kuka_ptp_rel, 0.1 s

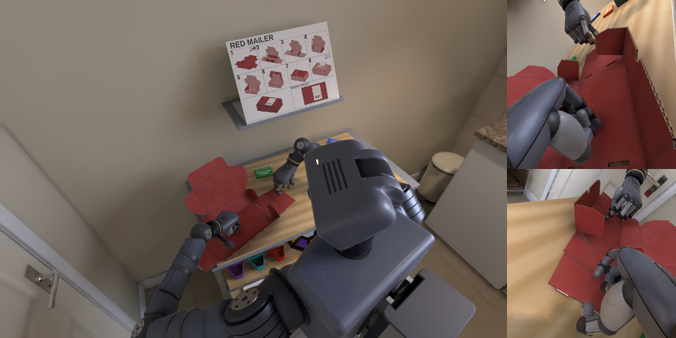R joints 42 45 -40 81 98 -84 -75, 514 -232 35, -1 10 -99, -9 99 10, 26, tips 16 19 106, 16 75 108, 6 43 75, -10 40 66, -22 39 60. L joints 44 43 -64 105 76 -40 -24, 489 43 27, 10 -26 -96, -33 90 -28, 0, tips 21 -44 80, 18 -43 122, 6 -44 74, -10 -40 66, -22 -39 59. Torso joints 728. Base. Camera -89 298 940, 62 -39 -69, -59 -81 -7

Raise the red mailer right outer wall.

R: PTP_REL {A1 -0.46, A2 -0.32, A3 -0.15, A4 -0.40, A5 -0.31, A6 0.51, A7 -0.52}
L: PTP_REL {A1 -0.01, A2 0.04, A3 0.00, A4 0.08, A5 -0.05, A6 0.01, A7 0.06}
